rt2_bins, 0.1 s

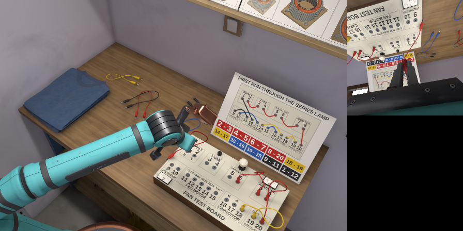R 305 -340 272, 45 -28 -85, 53 85 0, 10. Camera -350 -359 1153, 66 6 -75, 9 -100 -1

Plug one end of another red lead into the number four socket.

0 132 116 113 124 122 129 255
